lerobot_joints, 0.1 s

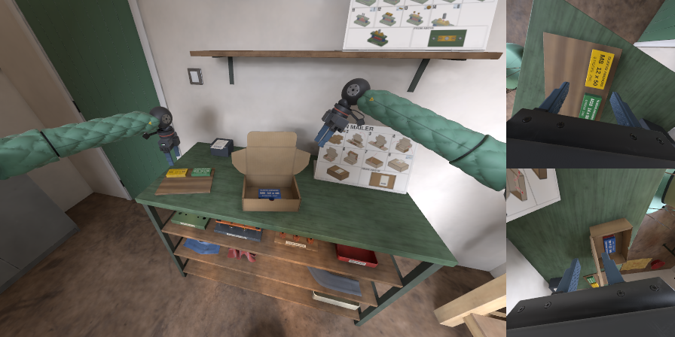R joints 82 51 -67 97 -75 91 -43, 805 -244 253, -4 40 -91, -100 -2 4, 41. L joints 91 57 -92 90 -89 88 -53, 848 429 121, 0 -1 -100, 100 7 0, 76. Torso joints 656. Base. Head 3 35. Camera 152 5 571, 81 4 -58, 5 -100 0
{"right_j1.pos": 81.9, "right_j2.pos": 50.9, "right_j3.pos": -67.2, "right_j4.pos": 97.4, "right_j5.pos": -75.1, "right_j6.pos": 90.8, "right_j7.pos": -43.0, "right_grip.pos": 37, "left_j1.pos": 91.2, "left_j2.pos": 56.6, "left_j3.pos": -92.5, "left_j4.pos": 89.9, "left_j5.pos": -89.3, "left_j6.pos": 88.0, "left_j7.pos": -52.5, "left_grip.pos": 69, "t1.pos": 655.6, "forward.pos": 0.0, "left.pos": 0.0, "turn_left.pos": 0.0, "pan.pos": 2.6, "tilt.pos": 35.0}

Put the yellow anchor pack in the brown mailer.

{"right_j1.pos": 81.9, "right_j2.pos": 50.9, "right_j3.pos": -67.2, "right_j4.pos": 97.4, "right_j5.pos": -75.0, "right_j6.pos": 90.9, "right_j7.pos": -43.0, "right_grip.pos": 37, "left_j1.pos": 88.9, "left_j2.pos": 56.1, "left_j3.pos": -93.1, "left_j4.pos": 87.3, "left_j5.pos": -90.8, "left_j6.pos": 85.7, "left_j7.pos": -54.0, "left_grip.pos": 69, "t1.pos": 655.0, "forward.pos": 0.0, "left.pos": 0.0, "turn_left.pos": 0.0, "pan.pos": 2.5, "tilt.pos": 35.1}
